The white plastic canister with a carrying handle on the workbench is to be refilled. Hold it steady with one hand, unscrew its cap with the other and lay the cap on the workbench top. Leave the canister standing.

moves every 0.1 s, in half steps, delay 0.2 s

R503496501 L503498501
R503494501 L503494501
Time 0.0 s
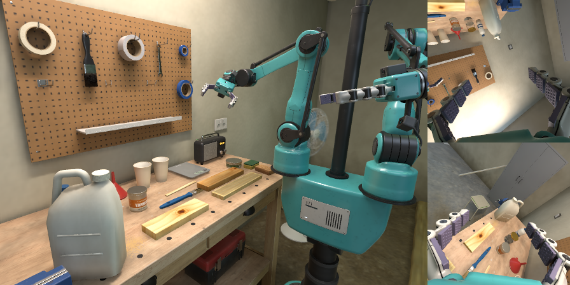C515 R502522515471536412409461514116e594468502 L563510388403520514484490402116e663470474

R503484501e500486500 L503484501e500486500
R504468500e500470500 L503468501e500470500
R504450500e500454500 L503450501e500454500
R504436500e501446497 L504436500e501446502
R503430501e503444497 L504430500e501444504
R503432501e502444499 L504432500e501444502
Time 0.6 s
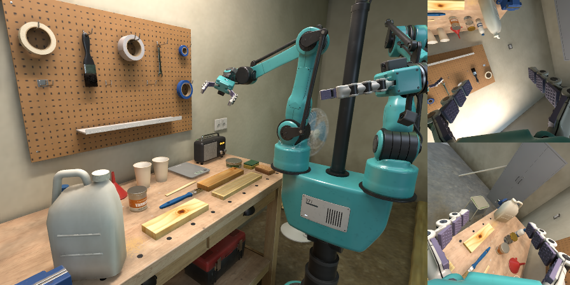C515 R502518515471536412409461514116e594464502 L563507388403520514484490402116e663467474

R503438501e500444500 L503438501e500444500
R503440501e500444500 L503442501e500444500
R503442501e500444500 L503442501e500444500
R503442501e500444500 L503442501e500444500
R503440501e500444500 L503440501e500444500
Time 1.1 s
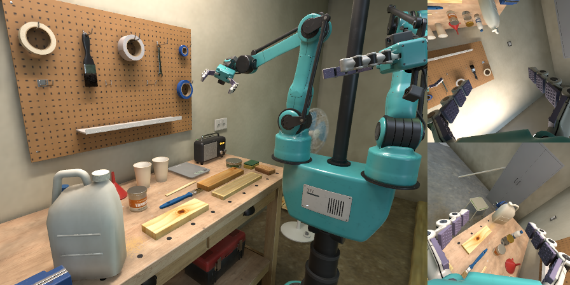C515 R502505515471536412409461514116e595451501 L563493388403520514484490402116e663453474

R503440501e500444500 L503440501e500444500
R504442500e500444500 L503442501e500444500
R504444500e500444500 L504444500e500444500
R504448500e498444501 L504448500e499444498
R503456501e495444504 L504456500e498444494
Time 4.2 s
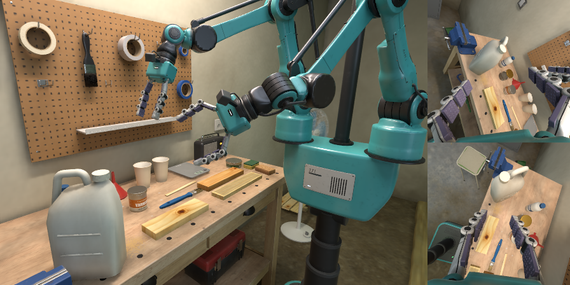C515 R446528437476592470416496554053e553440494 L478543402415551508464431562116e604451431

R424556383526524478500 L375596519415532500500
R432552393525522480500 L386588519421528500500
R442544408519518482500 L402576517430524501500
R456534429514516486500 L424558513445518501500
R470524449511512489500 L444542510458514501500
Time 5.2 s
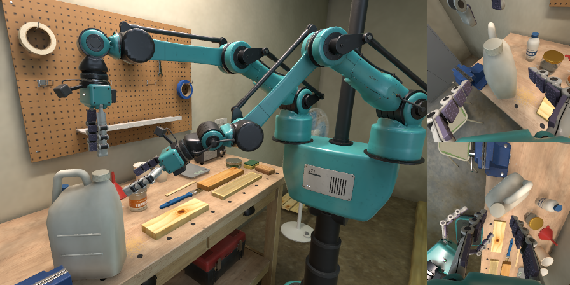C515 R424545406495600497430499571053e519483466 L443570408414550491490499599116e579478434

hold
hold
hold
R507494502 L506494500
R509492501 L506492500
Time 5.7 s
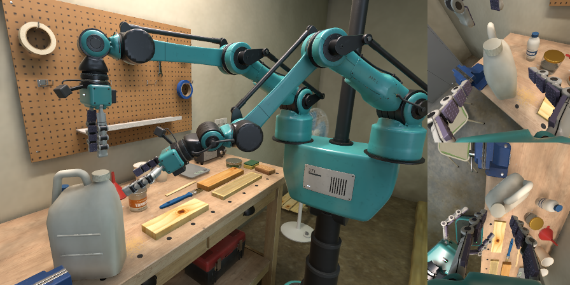C515 R424545406495600497430499571053e519483466 L443570408414550491490500599116e579479434

R507492502 L506492500
R507492502
hold
hold
R504498500 L500498500
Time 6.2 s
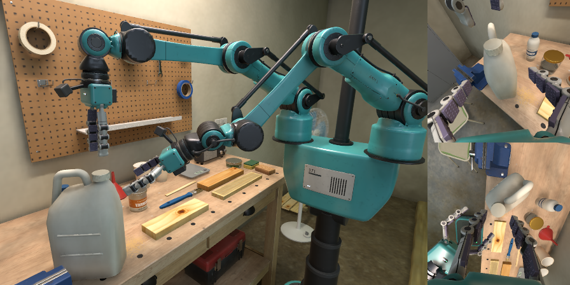C515 R425544406495600496430499571053e519482466 L443570408414550491490500599116e579478434

R504504500502500499500 L484506497
R504512500501500497500 L459518494498502501500
R504518500503500497500 L431534492
R503522501502500495500 L410546489
R503524501502500495500 L408550489
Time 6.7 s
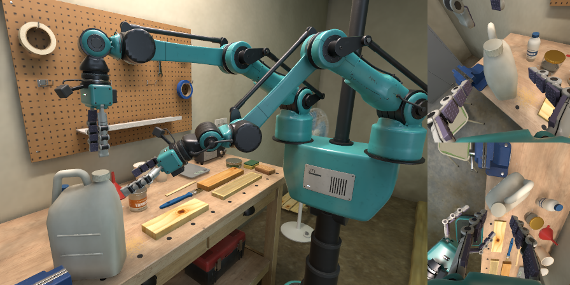C515 R425545406495600497430499571053e518484466 L440571407414550491490500599116e576484433

R503522501502500495500 L417546490
R505522502503500497500 L438534493
R507518502503500497500 L458522496
R507514502 L477512500
R507506502
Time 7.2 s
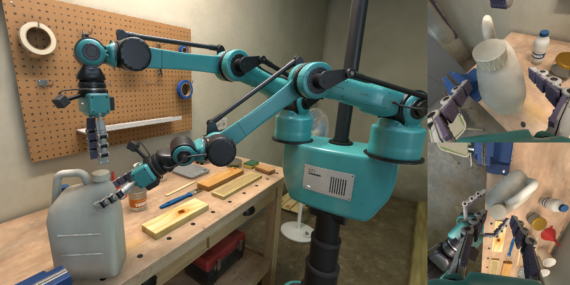C515 R424550406499600499430500571053e516490464 L423581405414550492491501600116e570504433

hold
L503496501
hold
L504496500500500500483
hold
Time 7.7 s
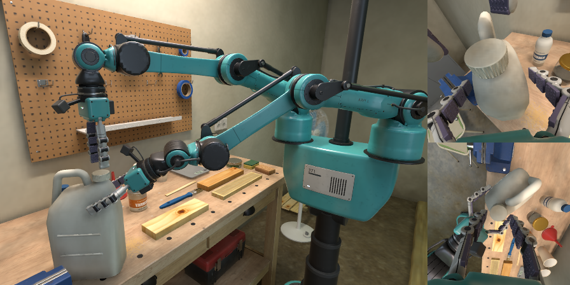C515 R424552406500600500430500571053e516492464 L420582405414550491490501600116e569508433

hold
hold
hold
hold
L503496501500500500495
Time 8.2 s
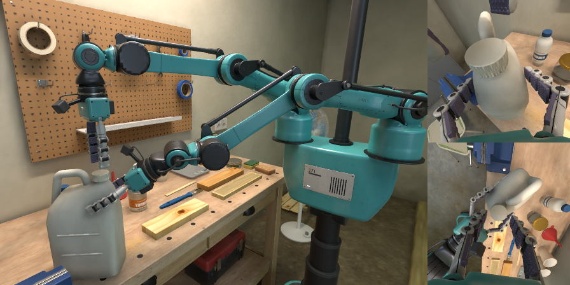C515 R424552406500600500430500571053e516492464 L421582405414550491490501600103e569507433

hold
hold
R505510502502500499500
R505524502
R505532502
R507530502
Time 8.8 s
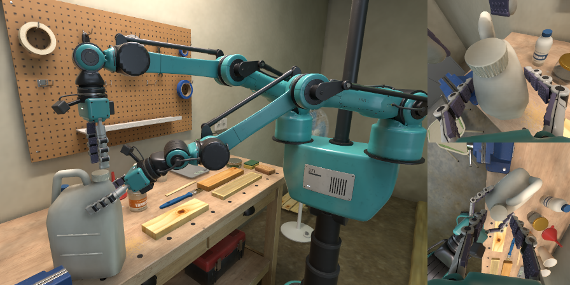C515 R424554406500600500430500571053e515494464 L421582405414550491490501600103e569507433

R507518502
hold
R505500502
hold
R505496502500502500472
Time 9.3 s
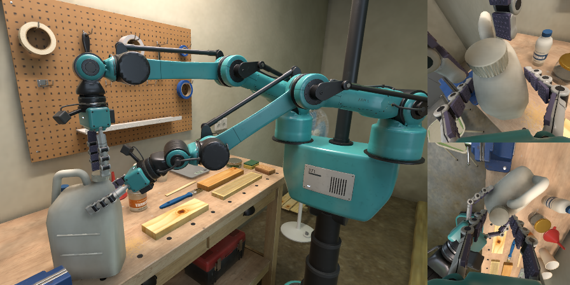C515 R424558406500600500430500571053e515493464 L420582405414550491490501600103e569507433

R505496502
hold
R505496502500500500500
hold
hold
R506496500500488500500
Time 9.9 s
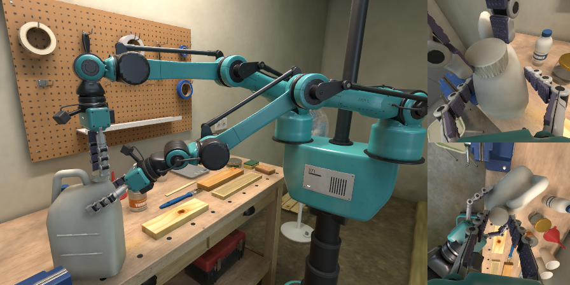C515 R424558406500600500430500571042e515493464 L420582405414550491490501600103e569507433

R506496500500466500500
R506496500500434500500
R505496502500406500500
R505496502500384500500
R505496502500370500500
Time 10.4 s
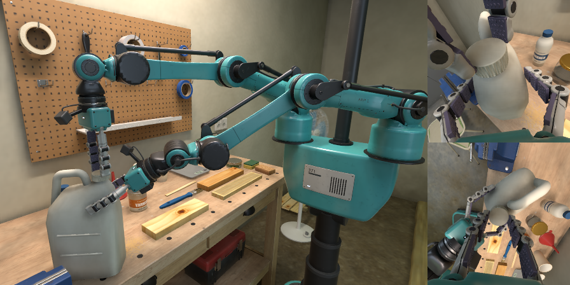C515 R424558406500600501417500556042e515493464 L420582405414550491490500599103e569507433

R507496502500362500500
R506496500500360500500
R506496500500358500500 L502496499
R506496500500358500500
R506496500500358500500
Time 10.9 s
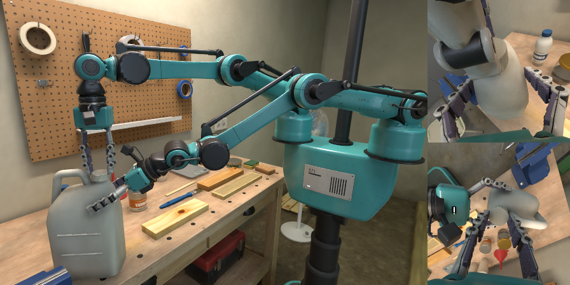C515 R424558406500600500402500480042e516492464 L421582405414550491490501600103e569507433

R507496502500358500500
R505496502499358498500
R505496502499358498500
R505496502500358500500
R507496502500358500500
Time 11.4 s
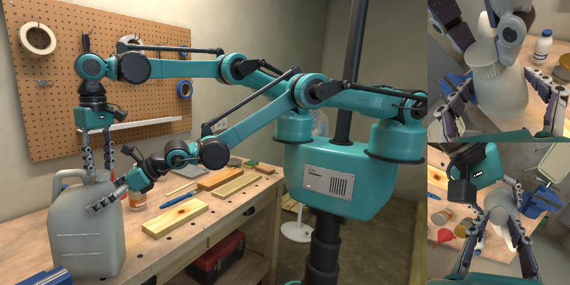C515 R424558406499600500461500408042e516491464 L421582405414550491490500600103e569507433

R507496502500358500500
R506496500502358499500
R504496500502358499500
R505496502500358500500
R507496502500358500500
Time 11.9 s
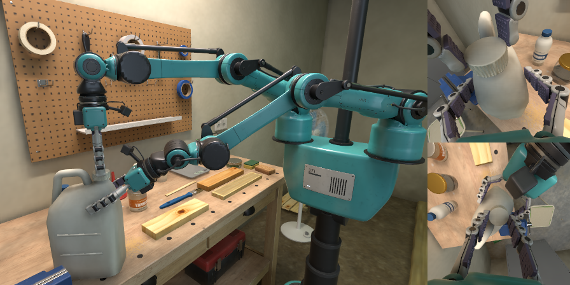C515 R424558406499600500553500415042e516492464 L421582405414550491490501600103e569507433

R508496504500358500500
R505496502500358500500
R505496502500358500500
R505496502500358500500 L502496499
R505496502500358500500
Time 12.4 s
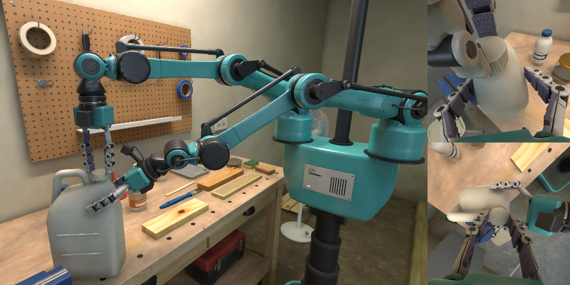C515 R424557405500600500600500506042e515493464 L421582405414550491490501600103e569507433

R505496502500366500500
R505496502500382500500
R505494502500410500500
R505488502500446500500
R507486502
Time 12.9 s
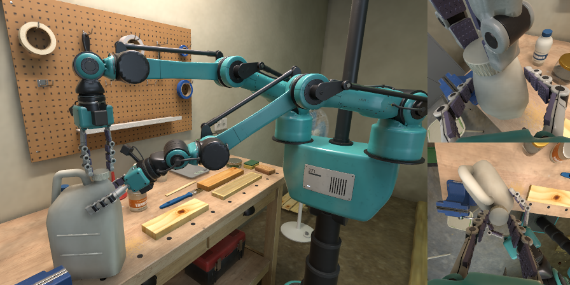C515 R424557406501600500558500582042e515494464 L420582405414550491490501600103e569507433

R507488502
hold
hold
hold
hold
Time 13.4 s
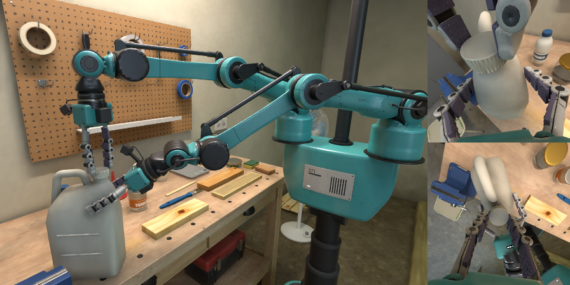C515 R424556405501600500543500590042e515494464 L420582405414550491490501600103e569508433

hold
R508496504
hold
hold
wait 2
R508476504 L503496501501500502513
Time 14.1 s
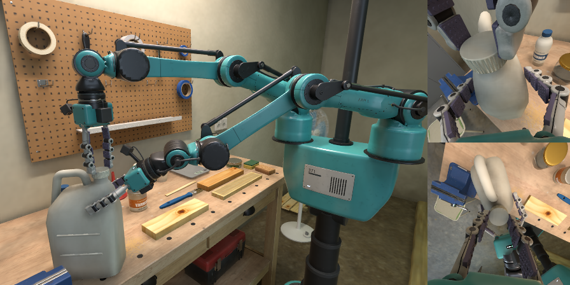C515 R424556406501600500543500590042e515493464 L420582405414550491490501600103e569507433

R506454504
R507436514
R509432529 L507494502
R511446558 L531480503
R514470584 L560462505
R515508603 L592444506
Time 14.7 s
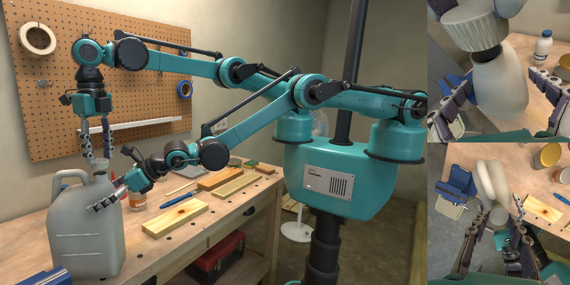C515 R424548407501600500543499590044e515493464 L420583405414550492490500600116e569507433

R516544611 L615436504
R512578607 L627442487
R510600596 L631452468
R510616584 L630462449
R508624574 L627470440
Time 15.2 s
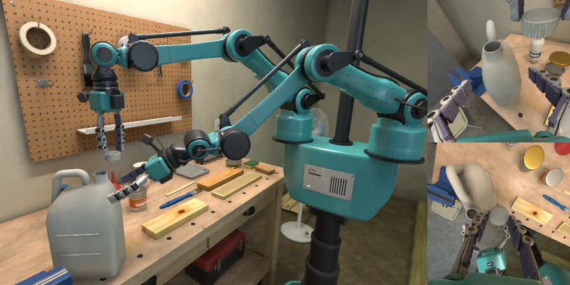C515 R426553427500600499543501590044e521471477 L439573405413549491490500600116e578482432

R508630561 L612476441
R508634550 L591480451
R508640538 L559486469
R504642528 L532492484
R504644518
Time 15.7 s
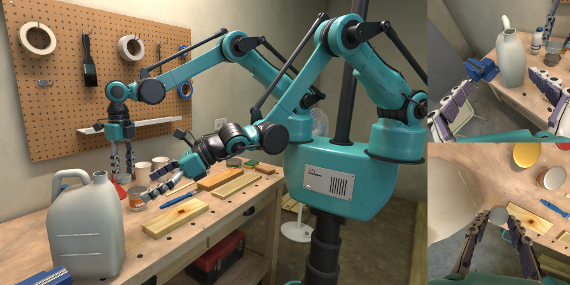C515 R428579440500600500543500590042e516476479 L461568395413549492490500600116e587470426

R503644509
R504644505
R505640502
R504626500
R504608500
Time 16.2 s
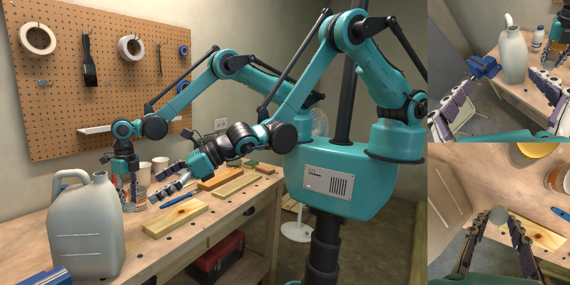C515 R428606443501600500543500590042e510489478 L463568393414550492490500600116e587469426

R503582501
R503558501
R503532501
hold
hold
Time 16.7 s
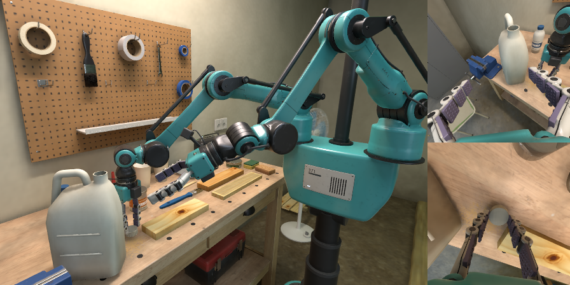C515 R428627443501600500543500590042e506506476 L463568393414550492490500600116e588469426

hold
hold
hold
R504502500498500501522
hold
hold
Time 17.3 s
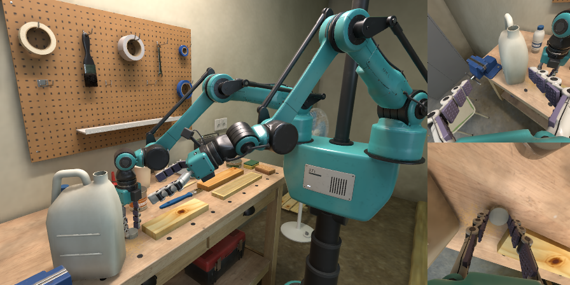C515 R428629443501600500543499590042e505507476 L463568393414550492490500600116e587469426

R502496499500500500500
R502488499
R503468501
R503442501501500502500
R504410505496500508500
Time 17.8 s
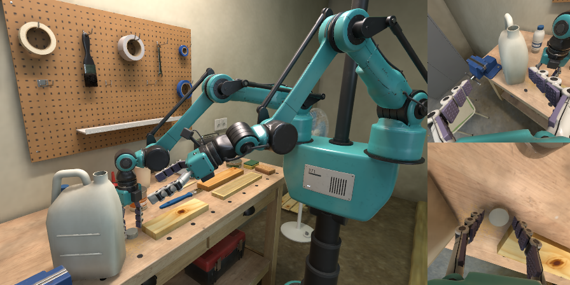C515 R428629443501600500543500590064e505507476 L463568393414550492490500600116e588469426

R503386507494500517504
R504374511487500528500
R505372513484500538508
R506374517482500543500
R505376519481500546503
